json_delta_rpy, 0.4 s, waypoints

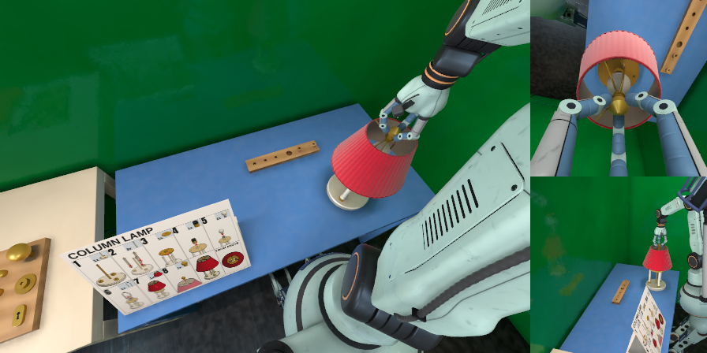R 281 -253 374, 0 0 -100, 97 -25 0, 22, tips 0 -19 146, 17 9 146, -16 9 146. Base. Head -18 61. Camera 35 189 793, 46 -15 -87, -31 -95 0

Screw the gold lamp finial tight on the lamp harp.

{"arm": {"position": {"x": 0.0, "y": 0.0, "z": -1.0}, "rotation": {"roll": 0.2, "pitch": 0.1, "yaw": -46.2}, "grip": 0.05, "thumb": {"thumb_x": 0.0, "thumb_y": 13.8, "thumb_z": -6.8}, "index": {"index_x": -17.1, "index_y": -9.1, "index_z": -9.7}, "middle": {"middle_x": 17.5, "middle_y": -10.8, "middle_z": -9.9}}, "base": {"forward": -0.1, "left": 0.0, "turn_left": 0.0}, "head": {"pan": 0.2, "tilt": 0.0}}
